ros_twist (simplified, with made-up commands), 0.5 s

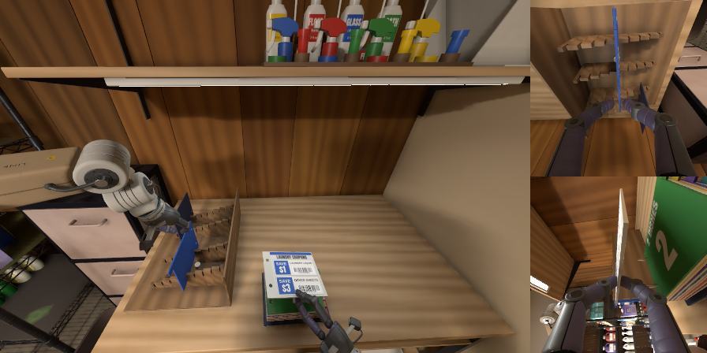R 339 -106 961, 84 55 1, -8 14 -99, 0, tips 0 -7 145, 0 6 146. L 490 255 1067, 38 -1 -93, 0 100 -1, 12, tips 0 14 146, 0 -14 147. Base. Head -2 32. Camera 105 -5 1502, 85 -3 -53, -3 -100 0

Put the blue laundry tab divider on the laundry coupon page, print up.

right_twist: {linear: {x: -0.009, y: -0.001, z: -0.066}, angular: {x: -0.21, y: -0.12, z: -0.10}}
right_gripper: {position: 0.000}
right_thumb: {thumb_x: 0.000, thumb_y: 0.000, thumb_z: 0.000}
right_index: {index_x: 0.000, index_y: 0.000, index_z: 0.000}
left_twist: {linear: {x: 0.002, y: 0.004, z: -0.013}, angular: {x: 0.02, y: 0.00, z: 0.00}}
left_gripper: {position: 0.011}
left_thumb: {thumb_x: 0.000, thumb_y: 0.000, thumb_z: 0.000}
left_index: {index_x: 0.000, index_y: 0.000, index_z: 0.000}
cmd_vel: {linear: {x: 0.000, y: 0.000}, angular: {z: 0.000}}
head: {pan: 0.00, tilt: 0.00}
